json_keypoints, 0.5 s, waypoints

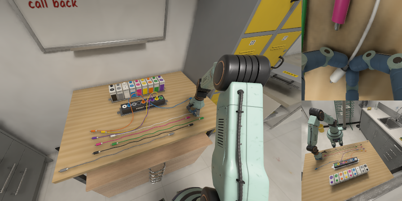R 455 -280 -1, 0 0 -100, 97 -23 0, 4, tips 0 -15 132, 4 3 131, -9 6 131. Base. Camera 49 184 647, 68 -23 -70, -32 -95 0
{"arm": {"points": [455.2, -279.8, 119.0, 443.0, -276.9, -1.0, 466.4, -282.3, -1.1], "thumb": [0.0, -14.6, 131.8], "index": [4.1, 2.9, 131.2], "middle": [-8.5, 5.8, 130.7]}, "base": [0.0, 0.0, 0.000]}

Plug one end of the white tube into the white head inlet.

{"arm": {"points": [463.3, -249.8, 165.5, 457.2, -241.3, 45.6, 476.7, -245.9, 45.9], "thumb": [0.0, -12.5, 131.3], "index": [2.9, 1.6, 130.6], "middle": [-8.3, 4.5, 130.7]}, "base": [-0.1, 0.0, 0.000]}
